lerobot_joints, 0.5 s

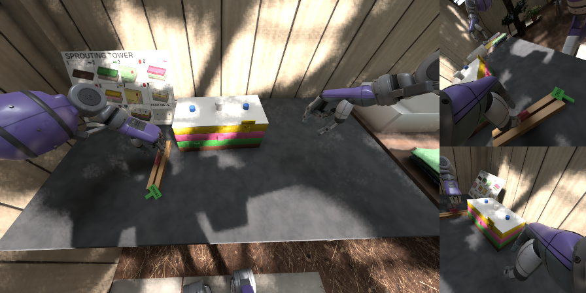R joints 96 99 -71 114 113 -49 -4, 421 -347 188, -7 30 -95, 95 31 3, 22, tips 15 21 124, 15 73 126, 6 44 74, -10 40 66. L joints 103 46 -84 85 114 -68 -70, 505 138 76, 0 1 -100, 19 98 1, 9, tips 15 -29 124, 16 -64 125, 6 -43 74, -10 -40 66. Torso joints 406. Base. Camera 169 -16 480, 61 -13 -78, -21 -98 0
{"right_j1.pos": 96.2, "right_j2.pos": 98.5, "right_j3.pos": -70.9, "right_j4.pos": 114.4, "right_j5.pos": 112.7, "right_j6.pos": -48.6, "right_j7.pos": -4.5, "right_grip.pos": 23, "right_thumb_x.pos": 14.8, "right_thumb_y.pos": 21.4, "right_thumb_z.pos": 124.3, "right_index_x.pos": 15.2, "right_index_y.pos": 72.5, "right_index_z.pos": 125.8, "right_middle_x.pos": 5.8, "right_middle_y.pos": 43.5, "right_middle_z.pos": 73.9, "right_ring_x.pos": -10.4, "right_ring_y.pos": 40.0, "right_ring_z.pos": 65.9, "left_j1.pos": 102.9, "left_j2.pos": 45.9, "left_j3.pos": -84.4, "left_j4.pos": 85.5, "left_j5.pos": 114.1, "left_j6.pos": -68.2, "left_j7.pos": -69.7, "left_grip.pos": 10, "left_thumb_x.pos": 14.9, "left_thumb_y.pos": -29.4, "left_thumb_z.pos": 124.3, "left_index_x.pos": 15.5, "left_index_y.pos": -64.0, "left_index_z.pos": 125.4, "left_middle_x.pos": 6.3, "left_middle_y.pos": -43.4, "left_middle_z.pos": 74.2, "left_ring_x.pos": -10.3, "left_ring_y.pos": -40.4, "left_ring_z.pos": 66.1, "t1.pos": 405.6, "forward.pos": 0.0, "left.pos": 0.0, "turn_left.pos": 0.0}

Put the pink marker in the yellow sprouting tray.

{"right_j1.pos": 96.2, "right_j2.pos": 98.5, "right_j3.pos": -70.9, "right_j4.pos": 114.4, "right_j5.pos": 112.7, "right_j6.pos": -48.6, "right_j7.pos": -4.5, "right_grip.pos": 22, "right_thumb_x.pos": 14.5, "right_thumb_y.pos": 21.6, "right_thumb_z.pos": 124.3, "right_index_x.pos": 15.1, "right_index_y.pos": 72.1, "right_index_z.pos": 125.8, "right_middle_x.pos": 5.7, "right_middle_y.pos": 43.7, "right_middle_z.pos": 74.2, "right_ring_x.pos": -10.4, "right_ring_y.pos": 40.0, "right_ring_z.pos": 65.8, "left_j1.pos": 100.6, "left_j2.pos": 45.2, "left_j3.pos": -84.4, "left_j4.pos": 84.1, "left_j5.pos": 113.2, "left_j6.pos": -66.9, "left_j7.pos": -71.4, "left_grip.pos": 10, "left_thumb_x.pos": 15.0, "left_thumb_y.pos": -30.8, "left_thumb_z.pos": 124.3, "left_index_x.pos": 15.4, "left_index_y.pos": -63.2, "left_index_z.pos": 125.4, "left_middle_x.pos": 6.3, "left_middle_y.pos": -43.3, "left_middle_z.pos": 74.2, "left_ring_x.pos": -10.4, "left_ring_y.pos": -40.3, "left_ring_z.pos": 65.9, "t1.pos": 405.5, "forward.pos": 0.1, "left.pos": -0.1, "turn_left.pos": 0.0}
